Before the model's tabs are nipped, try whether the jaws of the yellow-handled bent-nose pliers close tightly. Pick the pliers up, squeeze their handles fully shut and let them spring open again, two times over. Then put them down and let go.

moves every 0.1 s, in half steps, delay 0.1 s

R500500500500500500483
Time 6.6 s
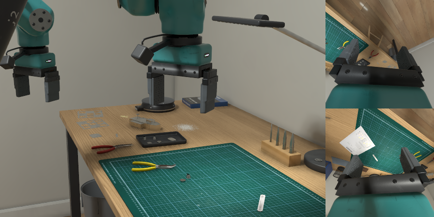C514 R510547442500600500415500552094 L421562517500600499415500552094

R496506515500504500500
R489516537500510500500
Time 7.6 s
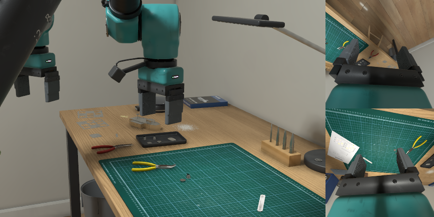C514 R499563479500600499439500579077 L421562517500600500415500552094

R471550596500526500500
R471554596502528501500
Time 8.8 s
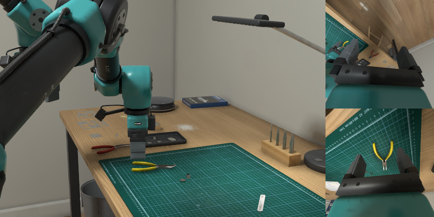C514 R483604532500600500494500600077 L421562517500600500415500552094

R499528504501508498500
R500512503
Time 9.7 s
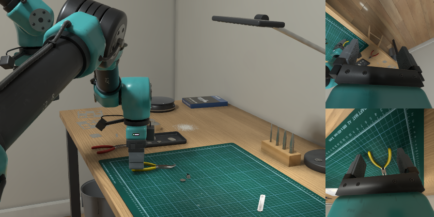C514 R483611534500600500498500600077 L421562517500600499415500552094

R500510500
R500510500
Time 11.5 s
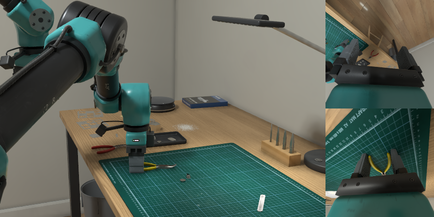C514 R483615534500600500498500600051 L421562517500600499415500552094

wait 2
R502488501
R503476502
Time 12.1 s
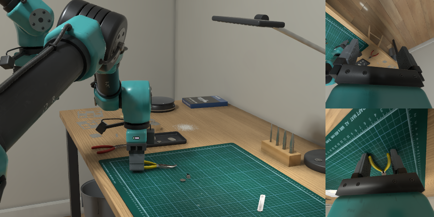C514 R483612534500600500498500600050 L421562517500600499415500552094

R520444500
R527444501
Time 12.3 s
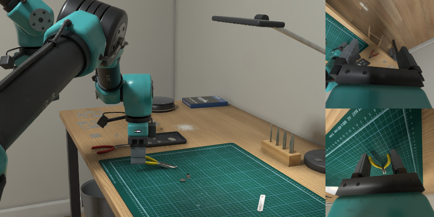C514 R484607534500600500498500600050 L421562517500600499415500552094

R537444501
R544450501
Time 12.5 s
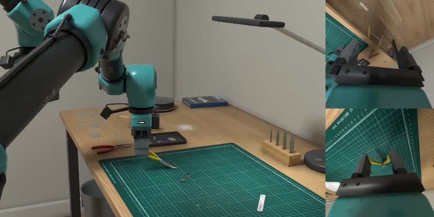C514 R487601534500600500498500600050 L421562517500600499415500552094

R550456503
R553466503
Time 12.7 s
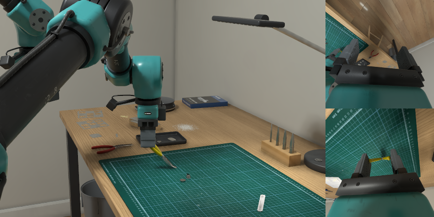C514 R492595534500600500498500600050 L421562517500600499415500552094

R554476502
R552484502
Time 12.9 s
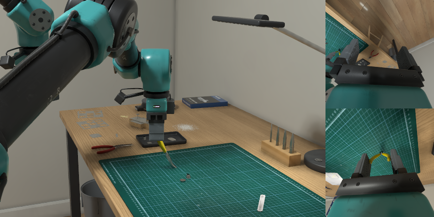C514 R496592534500600500498500600050 L421562517500600499415500552094

R546494503
R539500502
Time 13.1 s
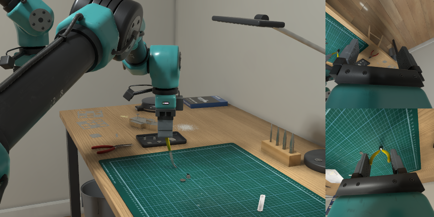C514 R504589534500600500498500600050 L421562517500600499415500552094

R526510500
R513516500
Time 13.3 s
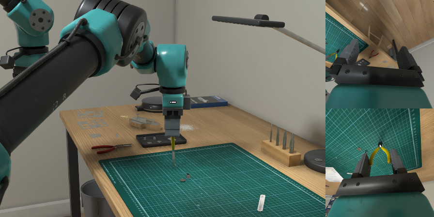C514 R508589535500600500498500600050 L421562517500600499415500552094

R504520501
R500520500
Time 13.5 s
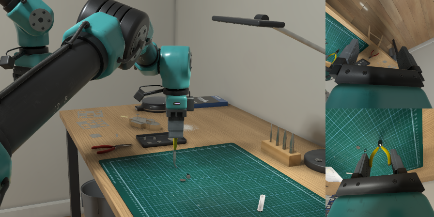C514 R510590534500600500498500600051 L421562517500600499415500552094

hold
R500500500
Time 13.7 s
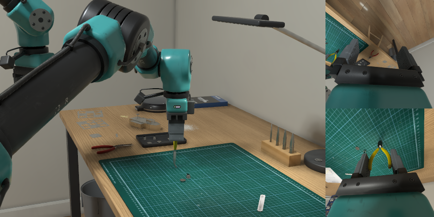C514 R510592534500600500498500600050 L421562517500600499415500552094

R502480501
R504458501
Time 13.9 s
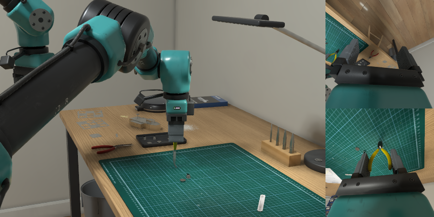C514 R510593534500600500498500600050 L421562517500600499415500552094

R507444500
R509444502
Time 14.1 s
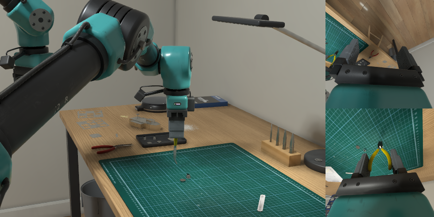C514 R510590535500600500498500600050 L421562517500600499415500552094

R506454502
R504466501
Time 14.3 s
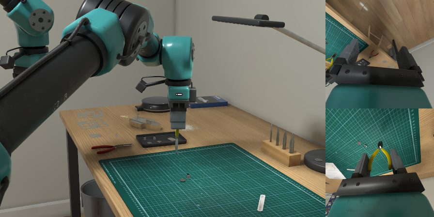C514 R511582535500600500498500600050 L421562517500600499415500552094

R503482500
hold
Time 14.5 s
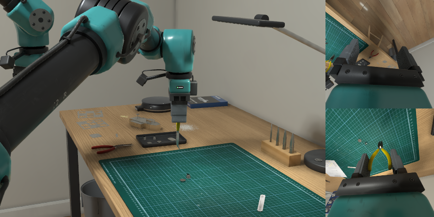C514 R511579535500600500498500600050 L421562517500600499415500552094

R500500500
hold
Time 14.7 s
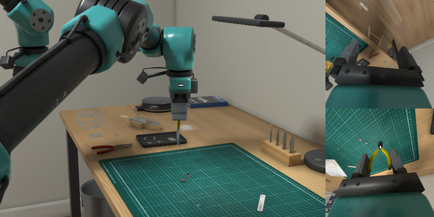C514 R512578535500600500498500600050 L421562517500600499415500552094

R500500500500500500490
R500500500500500500490
R500500500500500500490
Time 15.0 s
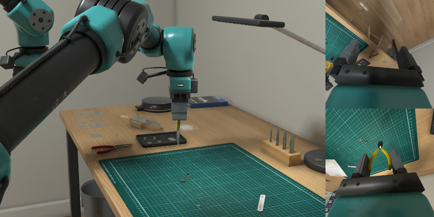C514 R512578535500600500498500600047 L421562517500600499415500552094

hold
hold
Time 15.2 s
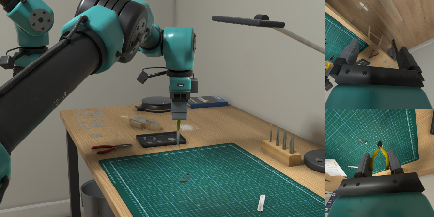C514 R512578535500600500498500600042 L421562517500600499415500552094

R500500500500500500494
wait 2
R500500500500500500514
hold
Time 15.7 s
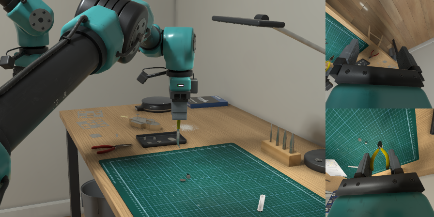C514 R512578535500600500498500600042 L421562517500600499415500552094

hold
hold
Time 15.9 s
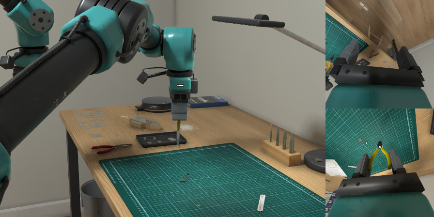C514 R512578535500600500498500600053 L421562517500600499415500552094

hold
hold
R500500500500500500490
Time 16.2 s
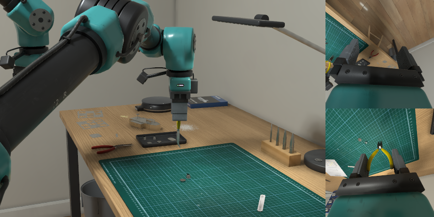C514 R512578535500600500498500600056 L421562517500600499415500552094

R500500500500500500490
R500498500500500500490
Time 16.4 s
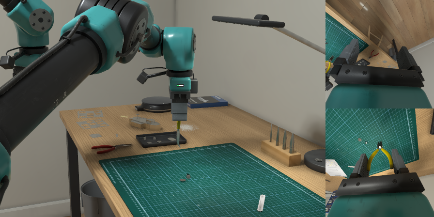C514 R512578535500600500498500600051 L421562517500600499415500552094

R500498500500500500490
hold
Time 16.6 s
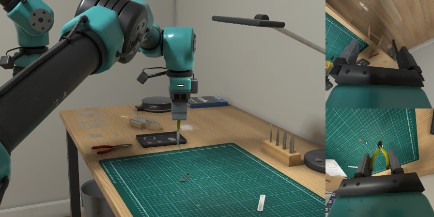C514 R512578535500600500498500600042 L421562517500600499415500552094

hold
R500500500500500500493
R500500500500500500504
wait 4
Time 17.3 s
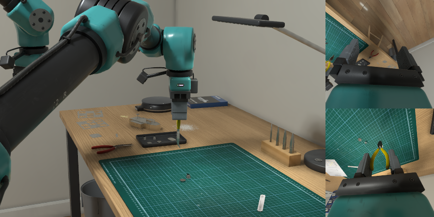C514 R512578535500600500498500600042 L421562517500600499415500552094

R500500500500500500514
hold
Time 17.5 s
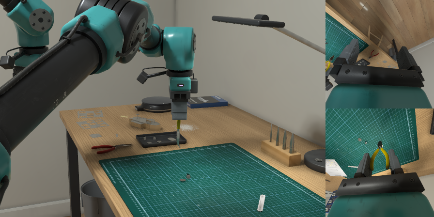C514 R512578535500600500498500600046 L421562517500600499415500552094

hold
hold
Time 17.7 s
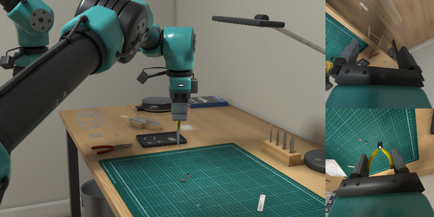C514 R512578535500600500498500600056 L421562517500600499415500552094

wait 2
R504510498499500502493
R510520497
R513534500
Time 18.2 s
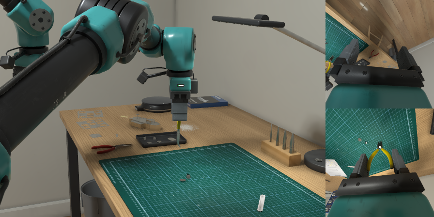C514 R512578535500600500498500600052 L421562517500600499415500552094

R512542501
R507548500
